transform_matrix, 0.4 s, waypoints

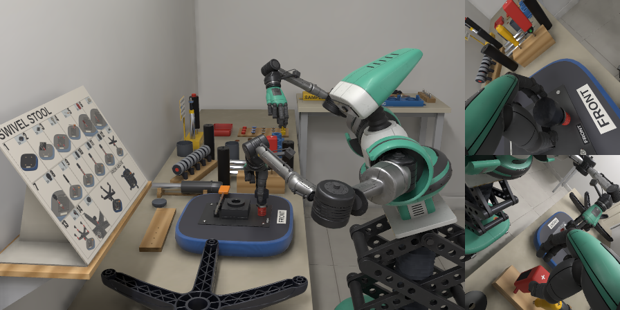R 441 -305 278, -1 -2 -100, -26 97 -2, 41, tips 15 19 125, 24 74 125, 6 75 126, -10 40 66, -22 39 60. L 500 78 143, 1 -1 -100, -4 100 -1, 56, tips 15 -12 124, 24 -83 126, 6 -82 125, -10 -41 58, -22 -40 53. Base. Camera 430 1556 777, 10 -94 -32, -99 -10 -2
right matrix: -0.966 -0.259 -0.007 0.441 -0.258 0.966 -0.020 -0.305 0.012 -0.017 -1.000 0.278; gripper: 0.041; thumb: 0.015 0.019 0.125; index: 0.024 0.074 0.125; middle: 0.006 0.075 0.126; ring: -0.010 0.040 0.066; little: -0.022 0.039 0.060
left matrix: -0.999 -0.037 0.012 0.500 -0.037 0.999 -0.010 0.078 -0.011 -0.010 -1.000 0.143; gripper: 0.056; thumb: 0.015 -0.012 0.124; index: 0.024 -0.083 0.126; middle: 0.006 -0.082 0.125; ring: -0.010 -0.041 0.058; little: -0.022 -0.040 0.053
base: 0.000 0.000 0.000

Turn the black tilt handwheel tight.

right matrix: -0.966 -0.259 -0.007 0.440 -0.259 0.966 -0.021 -0.305 0.012 -0.018 -1.000 0.278; gripper: 0.040; little: -0.021 0.039 0.060
left matrix: -0.640 -0.769 0.007 0.499 -0.769 0.639 -0.015 0.077 0.007 -0.015 -1.000 0.145; thumb: 0.015 -0.011 0.124; index: 0.023 -0.082 0.126; middle: 0.006 -0.083 0.125; ring: -0.010 -0.040 0.063; little: -0.022 -0.040 0.058
